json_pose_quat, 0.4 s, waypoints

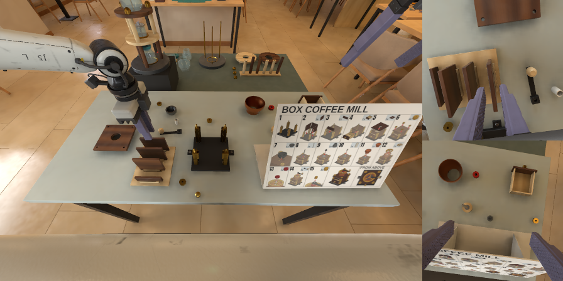R 520 -409 356, 26 0 -97, 0 -100 0, 128. L 476 221 122, 0 0 -100, 100 -1 0, 24. Base. Head 0 54. Camera 143 0 540, 58 0 -81, 0 -100 0
{"right": {"position": [0.520, -0.409, 0.356], "rotation": [0.000, 0.991, 0.000, 0.132], "gripper": 0.128}, "left": {"position": [0.476, 0.221, 0.122], "rotation": [0.001, -0.710, -0.704, -0.002], "gripper": 0.024}, "base": [0.000, 0.000, 0.000], "head": [-0.002, 0.949]}

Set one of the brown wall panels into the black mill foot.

{"right": {"position": [0.520, -0.408, 0.356], "rotation": [0.000, 0.991, 0.000, 0.135]}, "left": {"position": [0.474, 0.221, 0.080], "rotation": [-0.002, -0.715, -0.699, 0.002]}}
